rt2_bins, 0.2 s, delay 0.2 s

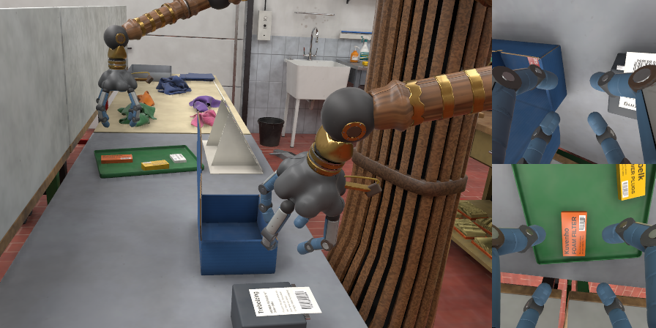R 690 -585 160, 0 0 -100, 79 61 0, 102, tips 0 -61 179, 61 0 179, 0 61 179, -61 0 179. L 544 376 167, 3 -45 -89, -43 80 -42, 64, tips 0 42 179, 42 0 179, 0 -42 178, -42 0 179. Base. Camera 951 1028 558, -41 -85 -33, -91 42 6

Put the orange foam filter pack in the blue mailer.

0 130 128 112 128 128 128 121 128 128 128 128 128 128 128 128 128 128 128 128 128 128 128 128 128 128 172 128 128 128 128 128 128 128 128 128 128 128 128 128 128 128
